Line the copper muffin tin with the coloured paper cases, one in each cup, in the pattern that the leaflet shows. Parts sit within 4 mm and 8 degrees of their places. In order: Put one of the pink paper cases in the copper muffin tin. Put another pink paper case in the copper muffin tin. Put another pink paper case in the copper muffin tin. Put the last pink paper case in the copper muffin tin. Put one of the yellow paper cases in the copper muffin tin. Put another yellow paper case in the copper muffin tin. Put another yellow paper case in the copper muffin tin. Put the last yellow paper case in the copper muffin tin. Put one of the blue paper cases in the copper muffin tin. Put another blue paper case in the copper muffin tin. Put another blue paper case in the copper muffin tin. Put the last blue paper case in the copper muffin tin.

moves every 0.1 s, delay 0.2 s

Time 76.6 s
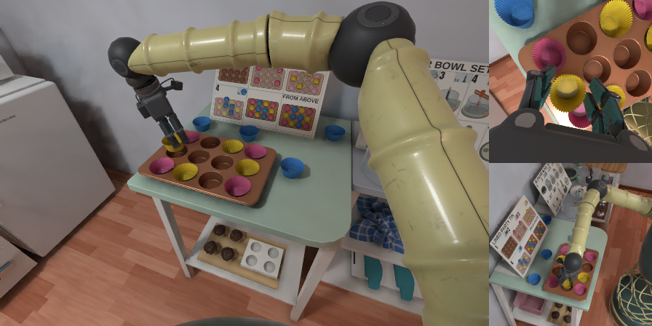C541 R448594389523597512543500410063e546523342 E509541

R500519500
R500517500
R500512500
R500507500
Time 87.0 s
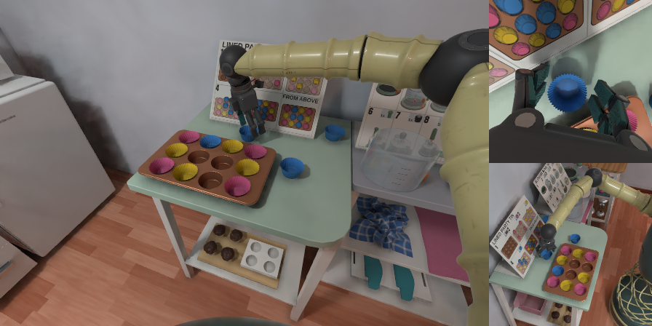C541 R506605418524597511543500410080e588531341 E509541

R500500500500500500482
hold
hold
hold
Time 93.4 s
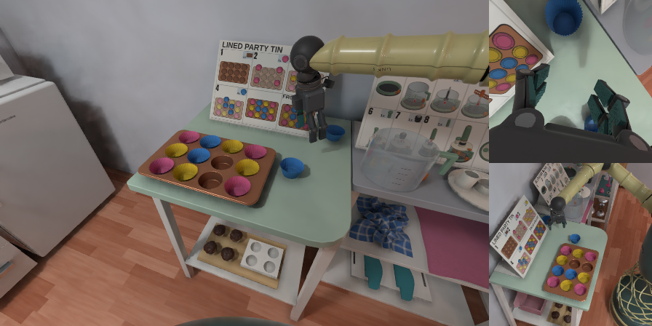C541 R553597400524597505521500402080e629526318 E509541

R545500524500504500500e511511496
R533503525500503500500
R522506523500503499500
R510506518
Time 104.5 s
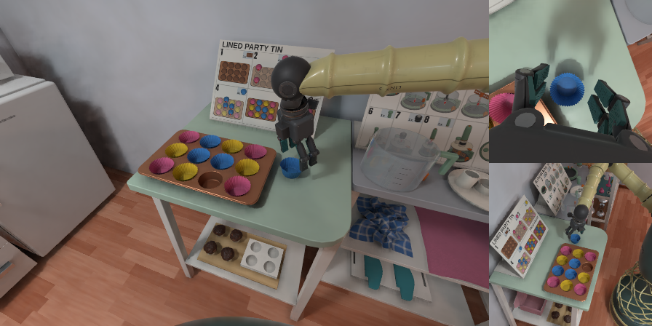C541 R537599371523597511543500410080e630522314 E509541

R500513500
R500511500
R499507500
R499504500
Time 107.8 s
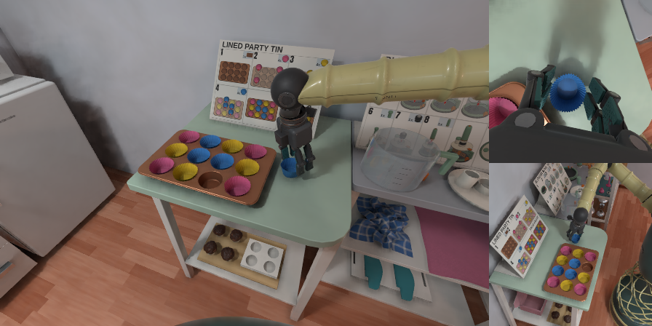C541 R537604372523597511543500410062e630524315 E509541

R479474495
R465481492
R456489490
R454496489e465492519
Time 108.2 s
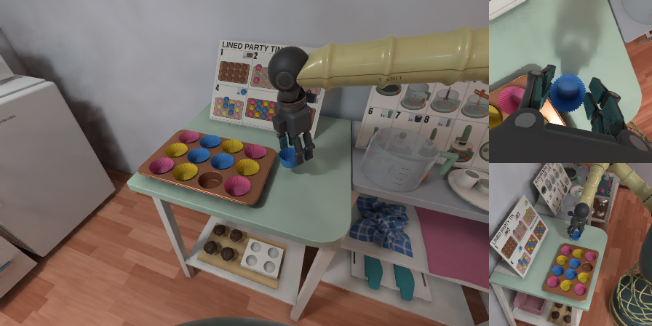C541 R533593371523597511543500410062e627518315 E509541

R454500489e464494519
R454501489e463493517
R454500488500500500500e462493516
R454500488e461494515
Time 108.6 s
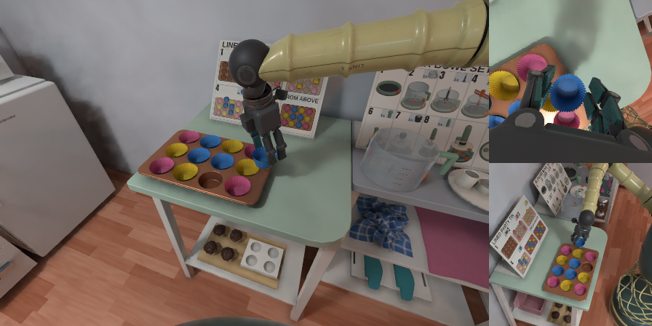C541 R513590366523597511543500410062e612513322 E509541

R455501489e461496514
R457502489
R463504491
R471505493
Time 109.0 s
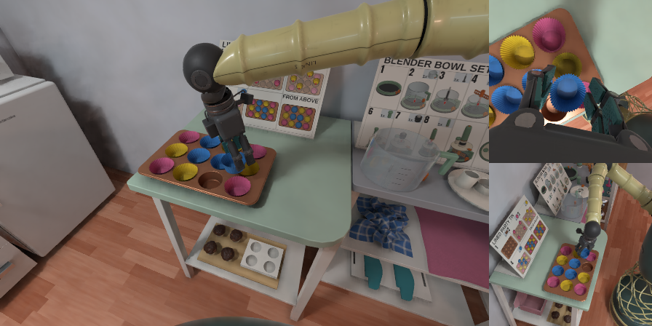C541 R493591361524597511543500410062e594510329 E509541

R482506495
R490505497
R495502499
R498501500
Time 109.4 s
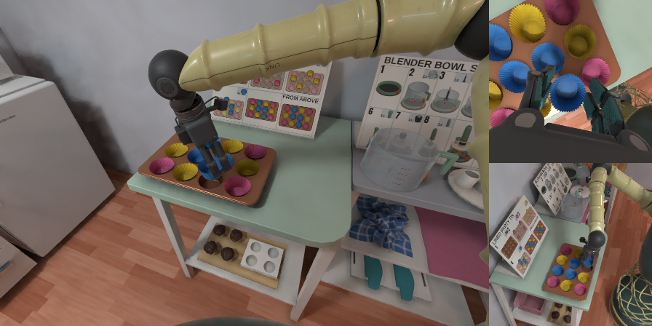C541 R480593357524597511543500410062e582510332 E509541

hold
hold
hold
R499504499
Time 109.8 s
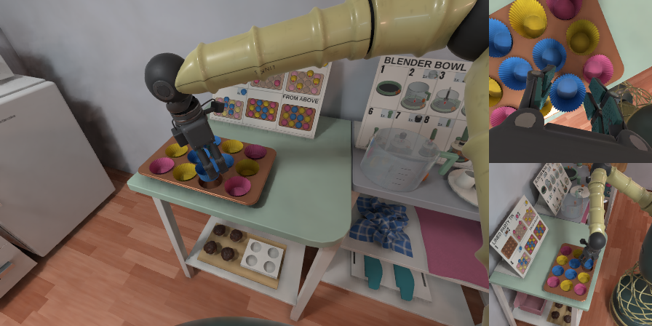C541 R479594357523597511543500410062e580510333 E509541

R499510499
R500516500
R500518500
R501516500
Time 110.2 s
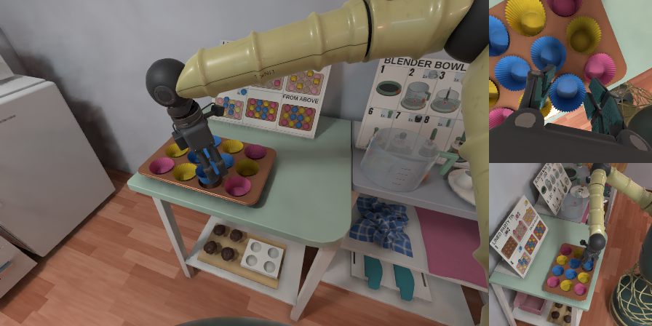C541 R478597357523597511543500410062e580511333 E509541

R501513500
R500507500
R500503500500500500510
hold
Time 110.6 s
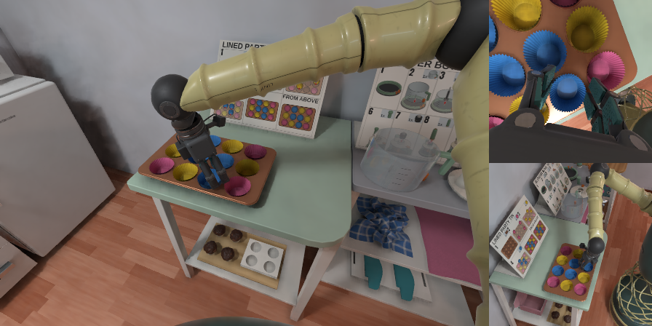C541 R479603357523597511543500410062e579514335 E509541

hold
hold
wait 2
R500493500
R500484499500500500508
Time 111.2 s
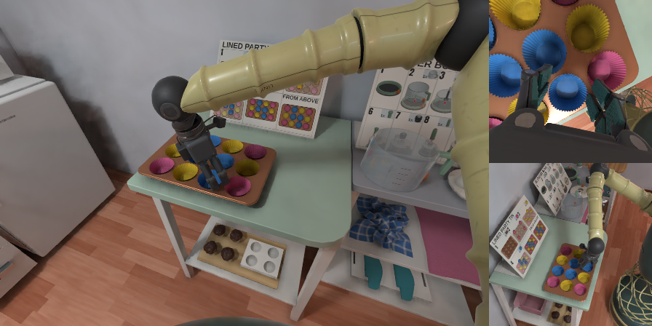C541 R479604357523597511543500410072e579514335 E509541

R502475498
R507468495500500500538
R516463489
R525461483
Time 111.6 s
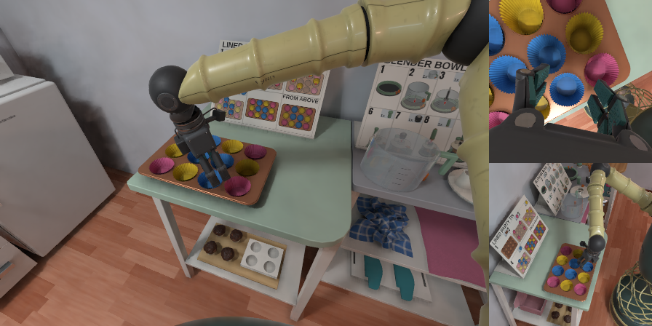C541 R479597357523597511543500410080e581511333 E509541

R532464479
R534468477e537488477
R533473479e534492478
R529478481e529493479
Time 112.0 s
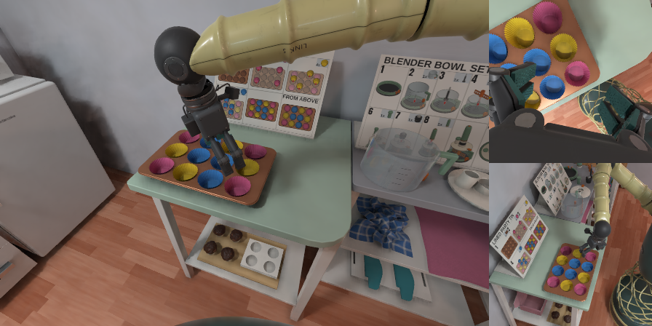C541 R487583351523597511543500410112e592503324 E509541

R522483485
R515488490
R509493495
R505497497
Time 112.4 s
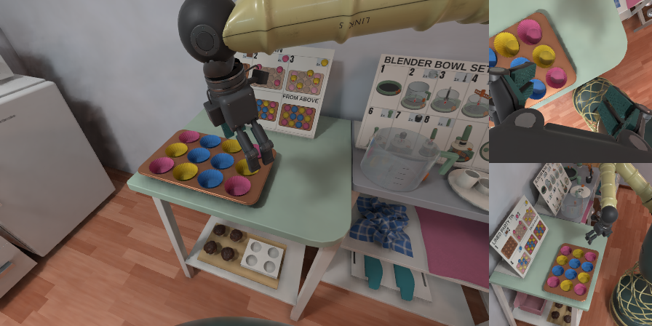C541 R502570342523597512543501410112e606500315 E509541

hold
hold
hold
hold
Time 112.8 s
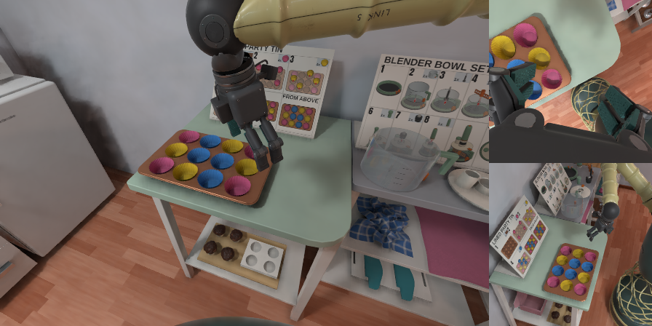C541 R505568340523597511543500410112e609499313 E509541

hold
hold
hold
hold
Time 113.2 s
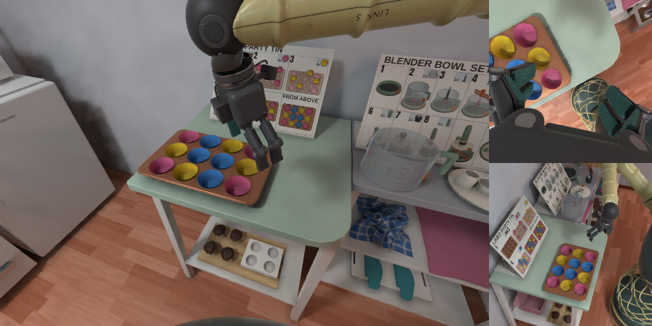C541 R505569340523597511543500410112e608499313 E509541

hold
hold
hold
hold
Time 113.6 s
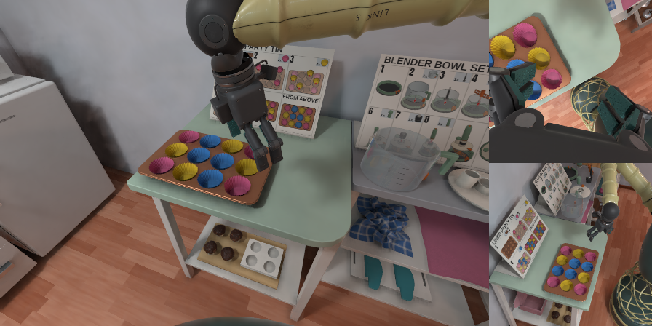C541 R505569340523597511543500410112e608499313 E509541

done
